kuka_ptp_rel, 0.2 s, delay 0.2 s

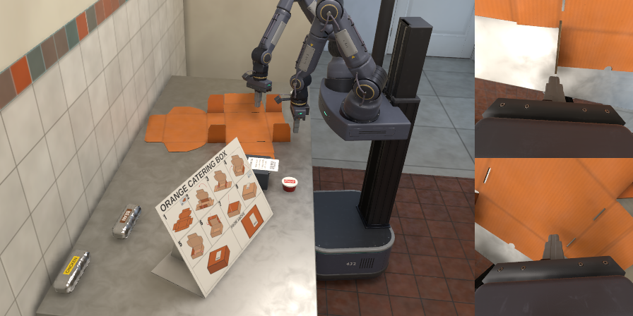R joints -14 46 -1 105 -26 32 -9, 458 -82 76, 5 11 -99, 69 -73 -5, 0. L joints -31 40 -20 132 -25 16 38, 317 132 63, 0 0 -100, -2 -100 0, 0. Torso joints 556. Base. Camera 690 1823 1046, -6 -83 -55, -100 6 2

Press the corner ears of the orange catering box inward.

R: PTP_REL {A1 3.02, A2 2.62, A3 4.61, A4 -2.08, A5 -0.88, A6 -1.50, A7 -6.59}
